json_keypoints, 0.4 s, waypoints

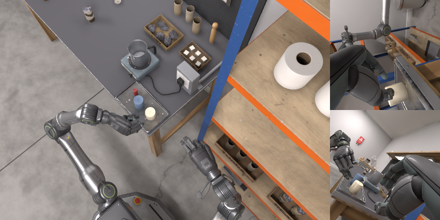R 523 109 144, 17 73 -67, 5 67 74, 42, tips 18 26 148, 28 86 149, 7 86 149, -12 48 79, -26 46 71. L 454 374 60, 85 -11 -51, 15 99 2, 12, tips 18 -35 148, 18 -79 150, 8 -52 88, -12 -47 79, -25 -47 71. Camera 267 -63 1448, 22 27 -94, 74 -67 -2
{"right": {"points": [502.4, 22.4, 224.2, 521.5, 88.6, 121.1, 524.6, 130.2, 167.1], "thumb": [17.9, 25.6, 148.0], "index": [28.0, 85.5, 148.9], "middle": [7.3, 85.6, 148.7], "ring": [-11.9, 47.7, 79.0], "little": [-25.6, 46.4, 71.5]}, "left": {"points": [352.1, 387.8, 120.9, 456.9, 390.1, 60.1, 452.1, 358.0, 59.3], "thumb": [18.2, -34.8, 148.3], "index": [18.0, -78.6, 149.5], "middle": [7.6, -51.5, 87.9], "ring": [-11.6, -47.3, 78.5], "little": [-25.0, -46.7, 70.9]}}

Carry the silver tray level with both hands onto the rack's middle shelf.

{"right": {"points": [502.0, 22.7, 223.8, 521.1, 88.9, 120.8, 524.2, 130.5, 166.8], "thumb": [17.2, 25.8, 147.8], "index": [28.0, 85.6, 148.9], "middle": [7.0, 85.3, 149.2], "ring": [-11.9, 47.7, 79.1], "little": [-24.9, 46.5, 70.8]}, "left": {"points": [371.9, 351.8, 90.9, 480.4, 335.3, 40.7, 472.8, 309.9, 39.5], "thumb": [18.2, -39.0, 147.2], "index": [18.5, -71.8, 148.4], "middle": [7.5, -52.0, 87.4], "ring": [-11.6, -47.4, 78.7], "little": [-25.1, -46.5, 70.5]}}
